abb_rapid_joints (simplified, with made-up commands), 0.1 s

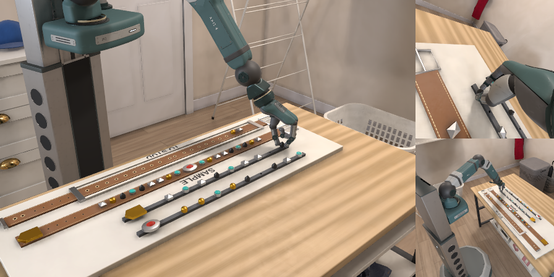R joints -7 71 75 -4 0, 731 102 760, 1 0 -100, 99 13 1, 4, tips 15 32 124, 16 59 125, 6 44 72. Torso joints 682. Base. Camera 1165 -978 1382, -48 74 -47, 84 55 0
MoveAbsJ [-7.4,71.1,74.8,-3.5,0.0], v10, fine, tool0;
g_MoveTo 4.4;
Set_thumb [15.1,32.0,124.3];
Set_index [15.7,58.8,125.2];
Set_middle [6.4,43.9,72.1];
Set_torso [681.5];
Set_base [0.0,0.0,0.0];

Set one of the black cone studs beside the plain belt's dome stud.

MoveAbsJ [-7.3,68.6,77.6,-3.9,0.0], v150, fine, tool0;
g_MoveTo 0.0;
Set_thumb [16.1,36.8,123.3];
Set_index [16.7,54.6,124.5];
Set_middle [6.4,43.9,69.1];
